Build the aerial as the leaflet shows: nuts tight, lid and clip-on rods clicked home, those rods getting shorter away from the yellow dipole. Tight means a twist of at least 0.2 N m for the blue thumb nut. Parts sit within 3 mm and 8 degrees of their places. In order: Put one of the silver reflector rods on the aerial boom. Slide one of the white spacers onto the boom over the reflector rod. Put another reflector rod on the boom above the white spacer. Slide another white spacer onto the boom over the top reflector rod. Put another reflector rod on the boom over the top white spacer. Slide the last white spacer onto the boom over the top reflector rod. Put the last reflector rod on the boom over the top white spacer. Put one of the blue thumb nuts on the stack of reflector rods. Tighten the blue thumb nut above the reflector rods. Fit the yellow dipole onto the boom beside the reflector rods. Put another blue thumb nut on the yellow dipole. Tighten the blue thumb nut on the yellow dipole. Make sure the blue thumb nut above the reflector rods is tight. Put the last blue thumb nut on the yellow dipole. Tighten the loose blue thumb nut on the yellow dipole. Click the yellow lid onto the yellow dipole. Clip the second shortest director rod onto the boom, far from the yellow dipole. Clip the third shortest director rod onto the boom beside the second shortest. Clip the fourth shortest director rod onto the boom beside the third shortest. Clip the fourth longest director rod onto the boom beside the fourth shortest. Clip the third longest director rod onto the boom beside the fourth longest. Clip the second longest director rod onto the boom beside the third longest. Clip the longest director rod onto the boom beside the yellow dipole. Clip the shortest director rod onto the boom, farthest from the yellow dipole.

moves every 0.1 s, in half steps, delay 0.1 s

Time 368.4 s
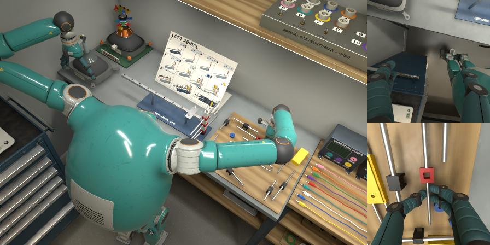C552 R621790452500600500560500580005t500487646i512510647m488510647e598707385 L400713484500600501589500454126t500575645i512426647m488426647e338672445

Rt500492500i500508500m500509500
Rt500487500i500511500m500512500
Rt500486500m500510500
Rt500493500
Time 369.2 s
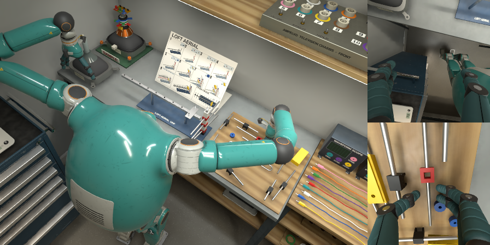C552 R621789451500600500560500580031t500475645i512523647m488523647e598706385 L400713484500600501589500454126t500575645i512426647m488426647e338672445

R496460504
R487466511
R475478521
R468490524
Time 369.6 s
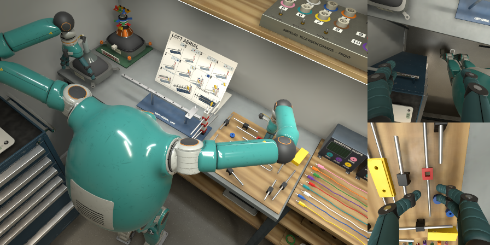C552 R620781452500600500560500580030t500476646i512523647m488523647e598703384 L400713484500600501589500454126t500575645i512426647m488426647e338672445

R471496522
R479498517
R490498507
hold
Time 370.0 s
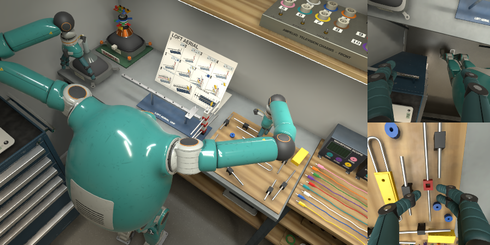C552 R614780457500600500560500580030t500476646i512523647m488523647e597703387 L400713484500600501589500454126t500575645i512426647m488426647e338672445

hold
R502500500
R500508500
R498522500
R498532498e498506506
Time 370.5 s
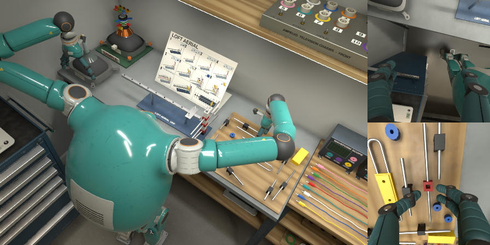C552 R614780457500600500560500580030t500476646i512523647m488523647e597703387 L400713484500600501589500454126t500575645i512426647m488426647e338672445

R500534498500502500500
R500528500
R498532498
R500520500
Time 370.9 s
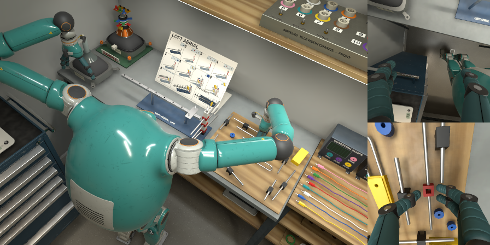C552 R614787457500600500560500580030t500476646i512523647m488523647e597705388 L400713484500600501589500454126t500575645i512426647m488426647e338672445

hold
hold
hold
Rt500505500i500494500m500494500
hold
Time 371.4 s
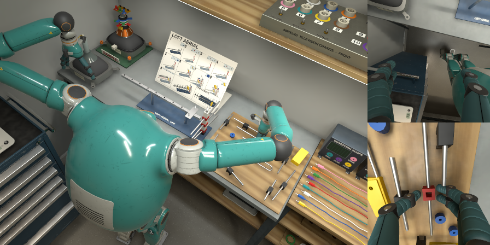C552 R614789457500600500560500580030t500476646i512523647m488523647e597707389 L400713484500600501589500454126t500575645i512426647m488426647e338672445

Rt500505500
Rt500505500i500494500m500494500
Rt500503499i500497499m500497499
Rt500508497i500494498m500494498
Rt500513494i500491496m500491496
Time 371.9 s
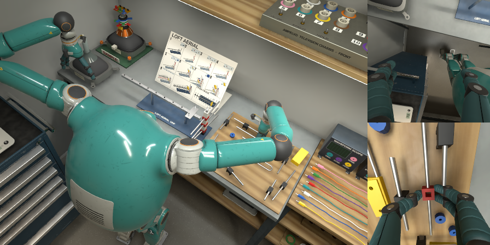C552 R614789457500600500560500580021t500480646i512518647m488518647e597707389 L400713484500600501589500454126t500575645i512426647m488426647e338672445

Rt500514494i500490496m500490496
R500494500t500514495i500489496m500489496
R500482500
R500470502
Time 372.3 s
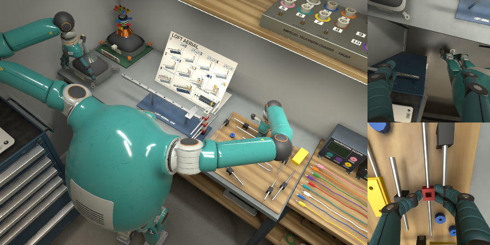C552 R614789457500600500560500580019t500481645i512517647m488517647e597706389 L400713484500600501589500454126t500575645i512426647m488426647e338672445

R500462502
R500462500
R500468500
R500480500
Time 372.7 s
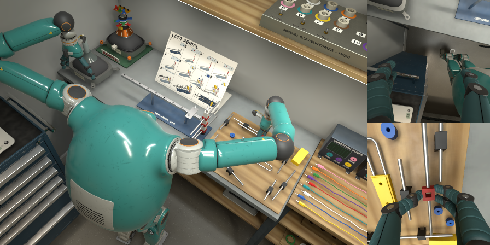C552 R614782457500600500560500580019t500481645i512517647m488517647e597703387 L400713484500600501589500454126t500575645i512426647m488426647e338672445

R500490500
hold
hold
hold
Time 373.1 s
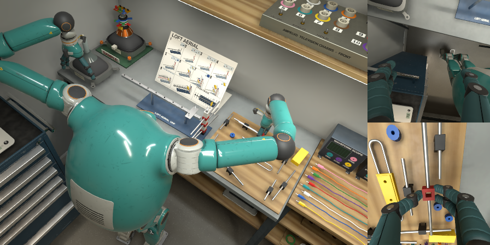C552 R614779457500600500560500580019t500481645i512517647m488517647e597702387 L400713484500600501589500454126t500575645i512426647m488426647e338672445

R488492501500492500500
R476482503500482500500
R464472504500474500500
R456464505500468500500
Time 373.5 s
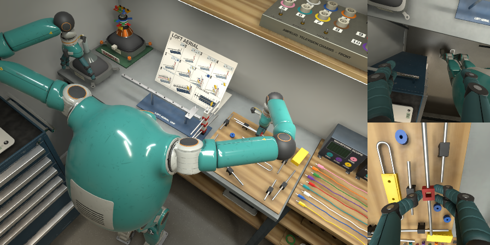C552 R610776457500600500553500585019t500481645i512517647m488517647e597701386 L400713484500600501589500454126t500575645i512426647m488426647e338672445

R449462507500464500500
R449462507500464502500
R450460505500464502500
R450460505500464500500
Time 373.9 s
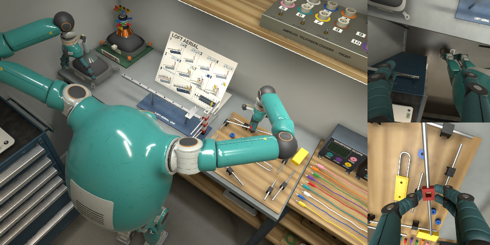C552 R599768459500600500529500596019t500481645i512517647m488517647e597698385 L400713484500600501589500454126t500575645i512426647m488426647e338672445

R449460507500464500500e498478504
R449462507500464502500
R449460507500464502500
R450460505500462500500
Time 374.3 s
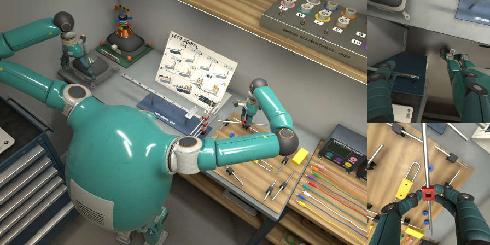C552 R588760460500600500502500600019t500481645i512517647m488517647e597694386 L400713484500600501589500454126t500575645i512426647m488426647e338672445

R447460507500462500500
R447462507500464502500
R449460507500464502500
R450460505500464500500
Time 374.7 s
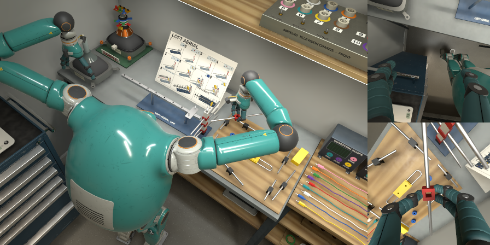C552 R577751461499600500474499597019t500481645i512517647m488517647e596691389 L400713484500600501589500454126t500575645i512426647m488426647e338672445

R448460505500464500500
R450462505500464502500
R449462507500464502500
R449464507500464500500
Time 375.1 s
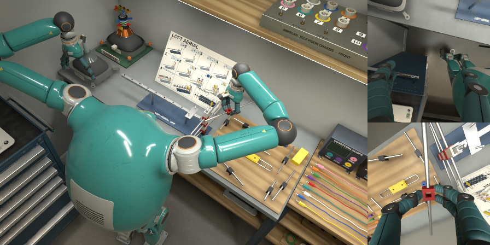C552 R566742462499600501448499586019t500481645i512517647m488517647e595689393 L400713484500600501589500454126t500575645i512426647m488426647e338672445

R449466507500464500500e490484527
R450470505500464502500e488484529
R454476505500466502500
R458480505500470500500
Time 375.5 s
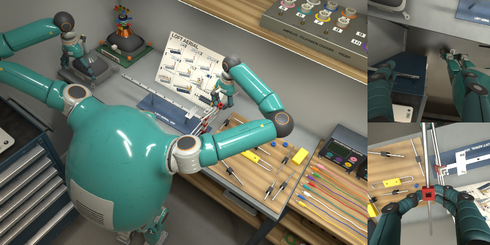C552 R555735464499600500427499569019t500481645i512517647m488517647e593686399 L400713484500600501589500454126t500575645i512426647m488426647e338672445

R468488504500478500500
R478492503502484500500
R490496501
hold
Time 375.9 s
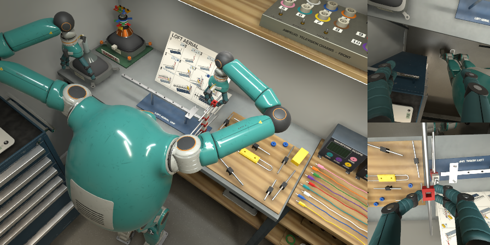C552 R549733465499600501417499556019t500481645i512517647m488517647e591685403 L400713484500600501589500454126t500575645i512426647m488426647e338672445

R500500500
hold
R498502500
R486508503
R472516504
R472522504
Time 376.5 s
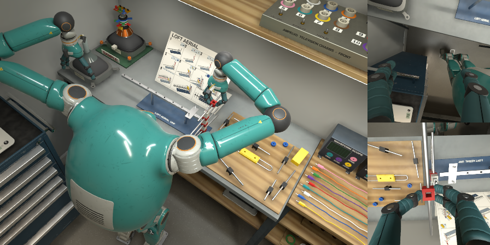C552 R548733465499600501418498557019t500481645i512517647m488517647e591685404 L400713484500600501589500454126t500575645i512426647m488426647e338672445

R478526505
R488528501
R496528500
R498524500
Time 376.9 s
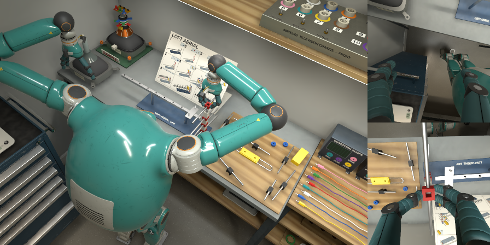C552 R543739466499600501418499557019t500481645i512517647m488517647e590688408 L400713484500600501589500454126t500575645i512426647m488426647e338672445

R500522500
R500520500
R500516500
R500510500
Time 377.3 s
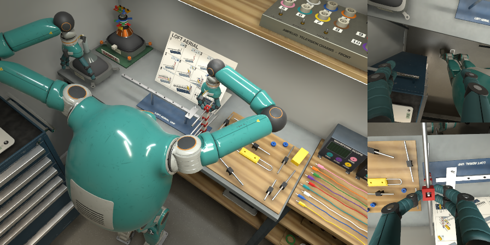C552 R543744466499600501417499556019t500481645i512517647m488517647e591690408 L400713484500600501589500454126t500575645i512426647m488426647e338672445

hold
hold
hold
R500512500t500521491i500483493m500483493
R500522500t500530484i500476489m500476489
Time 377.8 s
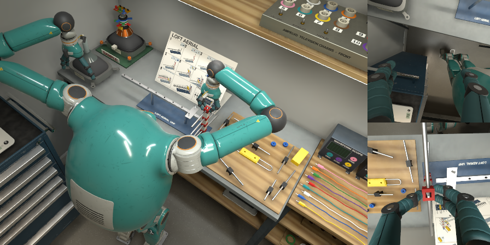C552 R543745466499600501417498556019t500481645i512517647m488517647e591691408 L400713484500600501589500454126t500575645i512426647m488426647e338672445

R500520500498498500500i500475489
Rt500530484i500476489m500476489
hold
hold
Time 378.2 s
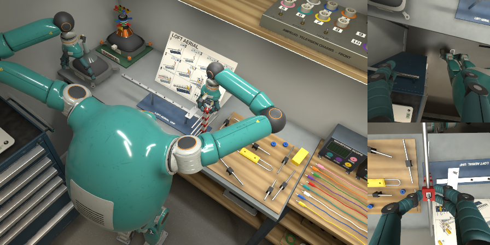C552 R543747466499600500417499556018t500482645i512517646m488517646e591692408 L400713484500600501589500454126t500575645i512426647m488426647e338672445

Rt500516494i500487496m500487496
Rt500500501i500499500m500499500
Rt500498500i500501500m500501500
Rt500498500i500503500m500503500
R500504498t500497499i500504500m500504500
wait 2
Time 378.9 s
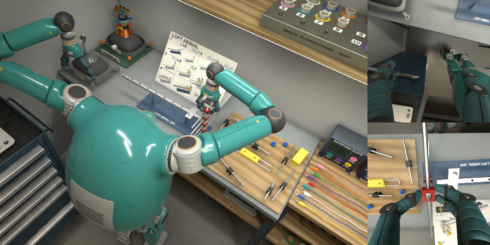C552 R543748466499600500417499556025t500478645i512520647m488520646e591693408 L400713484500600501589500454126t500575645i512426647m488426647e338672445

Ri500502500m500502500
R500492500t500499500i500502500m500502500
R500478500
R500464502t500499501e496476500
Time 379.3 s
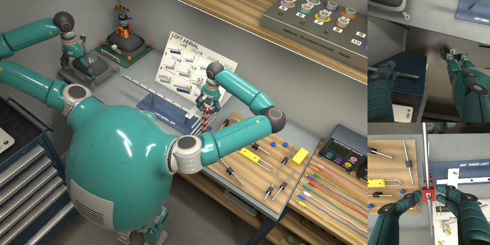C552 R543747466499600500417499556029t500477645i512522647m488522647e591692408 L400713484500600501589500454126t500575645i512426647m488426647e338672445

R502454502
R500456500
R500466498
R500478500
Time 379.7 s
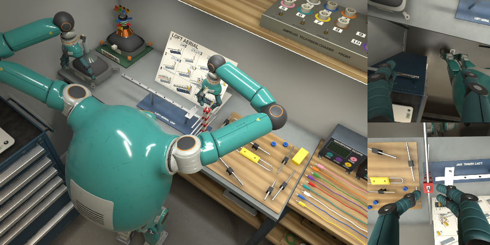C552 R543738466499600500417499556030t500476646i512523647m488523647e590687408 L400713484500600501589500454126t500575645i512426647m488426647e338672445

R500490500
hold
R500500500
hold
R504500500500496500500
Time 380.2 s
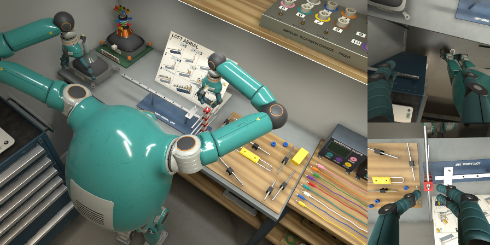C552 R543736466499600500417499556030t500476646i512523647m488523647e590686408 L400713484500600501589500454126t500575645i512426647m488426647e338672445

R512502501500488500500
R522502499500480500500
R530500498500470500500
R534500496500466500500
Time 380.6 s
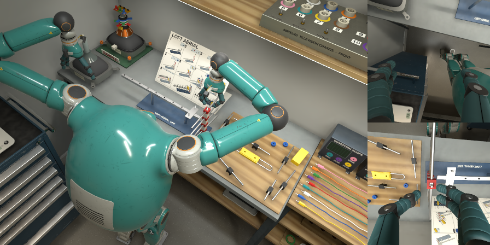C552 R546736466499600500411499546030t500476646i512523647m488523647e590687407 L400713484500600501589500454126t500575645i512426647m488426647e338672445

R536500498502464500500
R536500498502462498500
R538500498500462498500
R536504498500464500500
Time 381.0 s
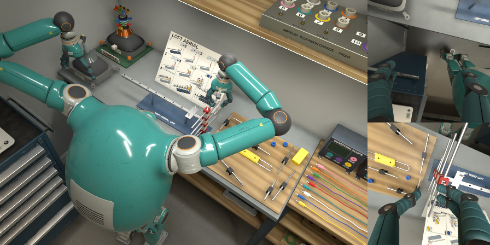C552 R554736465499600500402499520030t500476646i512523647m488523647e592688402 L400713484500600501589500454126t500575645i512426647m488426647e338672445

R534508498500466500500
R534524498500464498500
R534546496500464498500e509514479
R536564496500464500500
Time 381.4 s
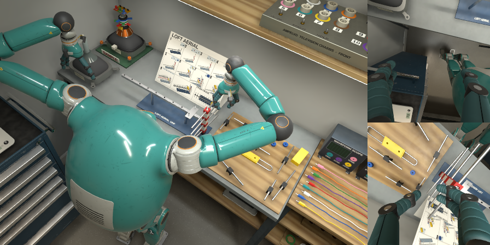C552 R561740464500600500400500493030t500476646i512523647m488523647e594690399 L400713484500600501589500454126t500575645i512426647m488426647e338672445

R536572496500464500500
R536578498502462500500
R536578498502464500500
R536578498500464498500
